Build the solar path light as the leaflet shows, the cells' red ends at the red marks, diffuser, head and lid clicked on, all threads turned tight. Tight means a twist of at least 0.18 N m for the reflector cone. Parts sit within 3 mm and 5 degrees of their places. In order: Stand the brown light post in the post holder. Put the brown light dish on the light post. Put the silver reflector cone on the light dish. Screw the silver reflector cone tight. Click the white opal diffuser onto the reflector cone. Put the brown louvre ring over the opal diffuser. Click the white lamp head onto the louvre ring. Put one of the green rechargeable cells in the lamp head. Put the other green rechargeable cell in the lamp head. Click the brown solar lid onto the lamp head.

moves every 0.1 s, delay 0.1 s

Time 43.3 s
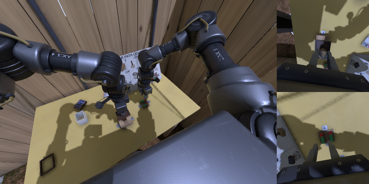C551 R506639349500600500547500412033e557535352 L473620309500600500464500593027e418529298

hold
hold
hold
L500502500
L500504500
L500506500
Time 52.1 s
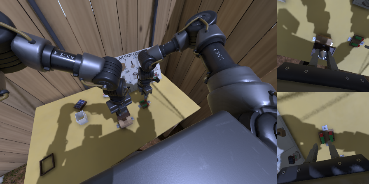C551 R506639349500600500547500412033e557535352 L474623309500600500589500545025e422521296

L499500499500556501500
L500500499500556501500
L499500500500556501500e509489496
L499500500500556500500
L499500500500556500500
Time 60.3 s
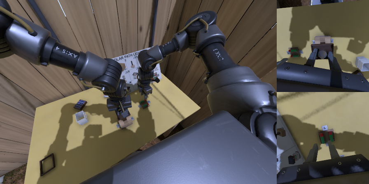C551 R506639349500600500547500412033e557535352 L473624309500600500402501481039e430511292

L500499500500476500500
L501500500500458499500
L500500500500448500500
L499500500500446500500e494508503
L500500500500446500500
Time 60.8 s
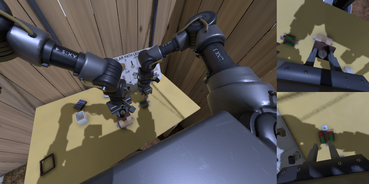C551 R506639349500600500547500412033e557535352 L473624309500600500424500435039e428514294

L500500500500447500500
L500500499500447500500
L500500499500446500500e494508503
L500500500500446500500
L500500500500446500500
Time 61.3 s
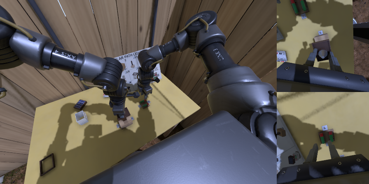C551 R506639349500600500547500412033e557535352 L473624309500600500511500401039e424518295

L500500500500446500500
L500500500500446500500e495508502
L500500500500446500500
L500500499500446500500
L500500500500446500500
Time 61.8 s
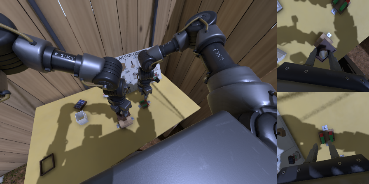C551 R506639349500600500547500412033e557535352 L473624309500600499589499454039e421523297

L500500500500447500500
L500500500500446500500e498508502
L500500499500446501500
L500500500500446500500
L500500500500447500500
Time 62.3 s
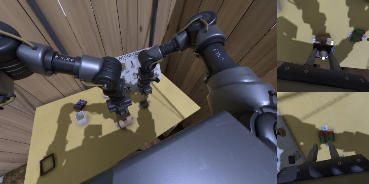C551 R506639349500600500547500412033e557535352 L473624309500600500588500548039e419528298

L500500500500447500500
L500500500500447500500e502499500
L500500499500446500500e503494499
L500500499500450500461
L500500499500468500500
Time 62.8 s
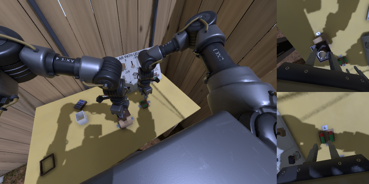C551 R506639349500600500547500412033e557535352 L473624309500600500510500600039e418530298

L500500500500487500500
hold
L500500500
L500500500500500500500
hold
hold
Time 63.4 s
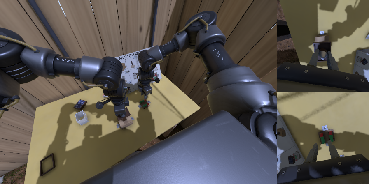C551 R506639349500600500547500412033e557535352 L473624309500600500481500598027e418532299

hold
L500500500500521500500
L500500500500542500500e504490498
L500500500500551500500
L500500499500552500500
L500500499500552500500
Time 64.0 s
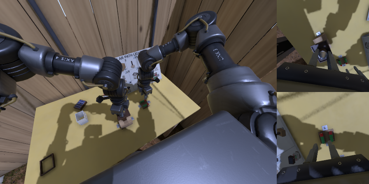C551 R506640349500600500547500412033e557535352 L473624309501600500528500596027e419529298

L500500499500552500500
L500500499499552501500e506488497
L500500499499551501500
L499500499500552501500
L499500499500552500500
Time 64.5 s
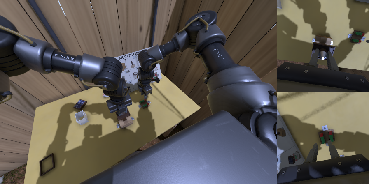C551 R506639349500600500547500412033e557535352 L474623309501600500594499535027e421523297

L499500499499552500500
L499500499499552501500e508488497
L499500499500552501500
L499500500500552501500
L499500500500552501500
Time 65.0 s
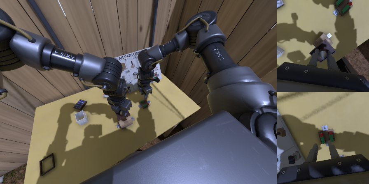C551 R506639349500600500547500412033e557535352 L474624309501600500583499444027e424519295

L498500500500549501500
L498500500500538500500e507491497
L499500500500525500500
L499500500500518501500
L499500500500517501500
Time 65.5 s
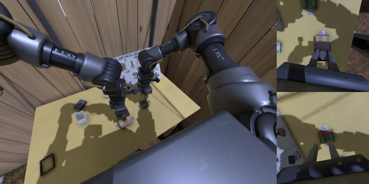C551 R506639349500600500547500412033e557535352 L473624309501600499524499403027e426515294

L499500500500517500500
L499500500500517500500
L500500500501517501500
L500500500501516501500
L499500500500516500500
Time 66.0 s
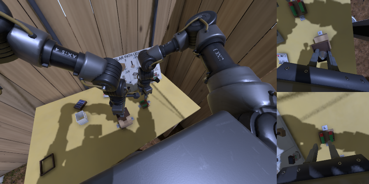C551 R506639349500600500547500412033e557535352 L474624309500600500493500400027e428514294

L499500500500517500500e498501500
L499500500500517500500e496505502
L499500500500516500500
L499500500500513500500
L500500500500509501500
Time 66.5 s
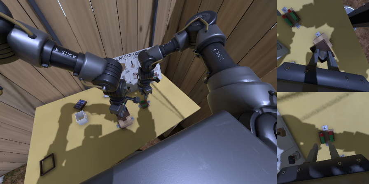C551 R506639349500600500547500412033e557535352 L473624309500600500464500407027e427515294

L500500500500506501500
L499500500500506500500
L499500500500506500500
L499500500500506500500
L499500500500506500500
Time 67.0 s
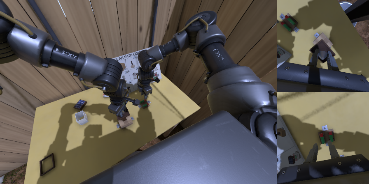C551 R506639349500600500547500412033e557535352 L473624309500600500453500412027e428514294

L500500500500499500500
hold
hold
hold
hold
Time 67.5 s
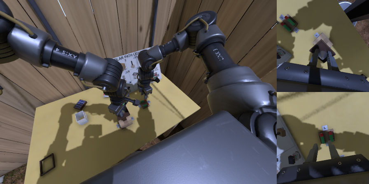C551 R506639349500600500547500412033e557535352 L474624309500600500452500412027e428514294

L500500500500500500515
hold
hold
hold
hold
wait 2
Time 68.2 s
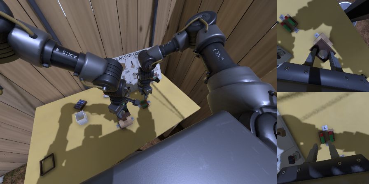C551 R506639349500600500547500412033e557535352 L474624309500600500452500412042e428514294

hold
L500498499
L500492499
L500485500
L500475500500499500500
L499467500500497500500
L495463500500493500500
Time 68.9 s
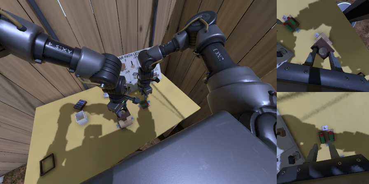C551 R506639349500600500547500412033e557535352 L474618309500600500452500412042e427510292

L489466500500490500500
L478479501500486500500
L467493502500482500540
L456508503499480500540e465505495
L449519503499480500540e462511496
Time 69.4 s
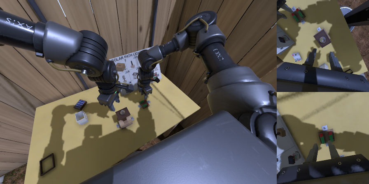C551 R506639349500600500547500412033e556535352 L465605310500600501472501404042e417501285

L446524503500480500534
L446524503500480500500
L445524502500480500500
L445525502500480501500
L446525503500480501500
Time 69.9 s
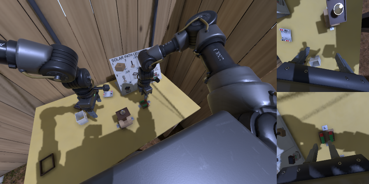C551 R506639349500600500547500412033e557535352 L438616311501600500508500400086e395510283

L447524503500480500500e458529488
L448523503501481500500e459530485
L450522502500482501500e461533484
L460518502500485501500
L472512502500489500500
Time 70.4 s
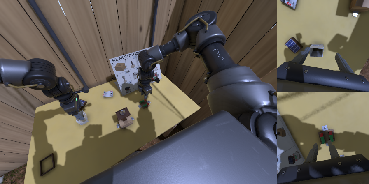C551 R506639349500600500547500412033e557535352 L410628313500600500542500409086e375524276

L483507501500494501500
L492503500500497501500
L497501500
L498501500501499500500
hold
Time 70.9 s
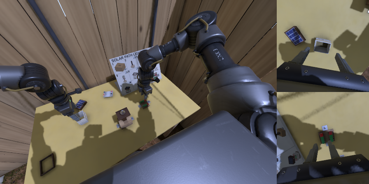C551 R506639349500600500547500412033e557535352 L401632313500600499552500415086e369529273

L500500500
hold
hold
hold
L500505500
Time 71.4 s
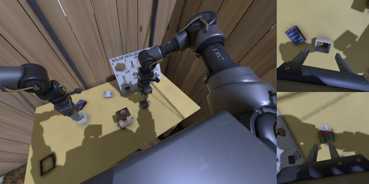C551 R506639349500600500547500412033e557535352 L401633314500600500553500415086e369529273

L500511500
L500521501
L500528502
L500529501e496529504
L500525500e497526503
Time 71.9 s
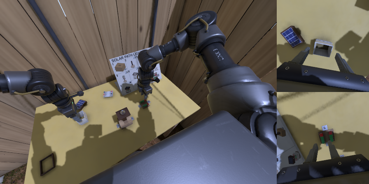C551 R506639349500600500547500412033e557535352 L401640314500600500553500415086e369535275

L500517499e499517502
L500509500500500500460
L500503500500500500460
L501502500500500500460
L500501500500500500460
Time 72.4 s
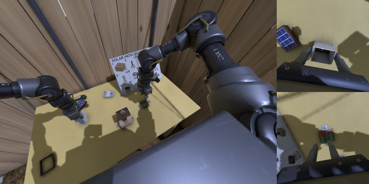C551 R506639349500600500547500412033e557535352 L401648314500600500553500415070e369543276

L500501500500500500490
L500501500500500500490
L500501500500500500490
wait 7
L501496500
L503489500500502500500
L510479501500508500500
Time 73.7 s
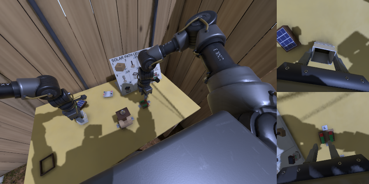C551 R506639349500600500547500412033e557535352 L401647314500600500552500415064e369543276

L519470502500515500500
L529463502500524500500
L537459503500530500500
L543458504499535500500
L545459505499537500500
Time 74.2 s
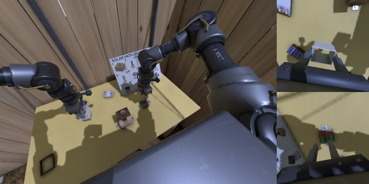C551 R506639349500600500547500412033e557535352 L415630315500600500517501401064e375530279

L546459505500538500500
L546460504500537500500e537465508
L547462504500538500500e538466506
L549466505500538500500e542472507
L550475505499536500500e542480508
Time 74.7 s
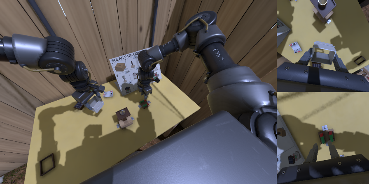C551 R506639349500600500547500412033e557535352 L439609318500600501450500414064e393513283

L549483505499534500500e542486509
L541491504500528500500e535492508
L532497503500520499500e527496506
L519499502500512499500
L510500501500507500500
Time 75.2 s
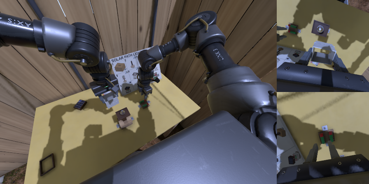C551 R506639349500600500547500412033e556535352 L460603319500600500415500448064e412506287

L504500501
L502500500
hold
hold
hold
L504500496500501499500
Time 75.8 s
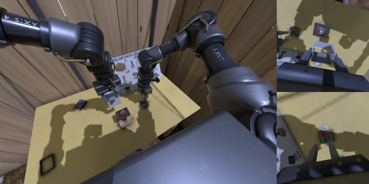C551 R506639349500600500547500412033e557535352 L462603320499600500412499452064e416506288

L509500491499501497500
L517501484498500496500
L523502479498500495500
L523506480498501495500
L518510484498501495500
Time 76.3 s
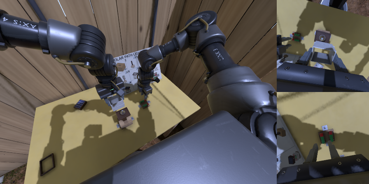C551 R506639349500600500547500412033e557535352 L469604314505600498412503452064e415507288

L511516490
L505519495
L501517498
L500512499
L500508499
